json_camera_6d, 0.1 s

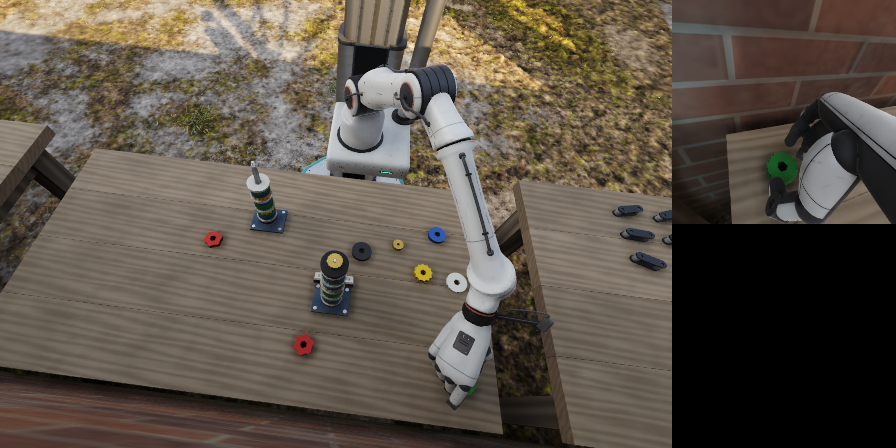R 314 378 750, 28 70 66, -67 63 -39, 34, tips 22 28 161, 22 104 163, 9 62 105, -14 57 93, -30 55 85. Base. Camera 853, 4 -49 -87
{"arm": {"position": [0.314, 0.378, 0.750], "rotation": [0.685, 0.334, -0.647, -0.674, 0.629, -0.388], "gripper": 0.034, "thumb": [0.022, 0.028, 0.161], "index": [0.022, 0.104, 0.163], "middle": [0.009, 0.062, 0.105], "ring": [-0.014, 0.057, 0.093], "little": [-0.030, 0.055, 0.085]}, "base": [0.000, 0.000, 0.000]}

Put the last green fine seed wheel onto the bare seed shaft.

{"arm": {"position": [0.312, 0.385, 0.765], "rotation": [0.684, 0.335, -0.648, -0.674, 0.629, -0.387], "gripper": 0.034, "thumb": [0.021, 0.028, 0.161], "index": [0.022, 0.104, 0.162], "middle": [0.009, 0.062, 0.105], "ring": [-0.014, 0.057, 0.093], "little": [-0.030, 0.056, 0.084]}, "base": [0.000, 0.000, 0.000]}
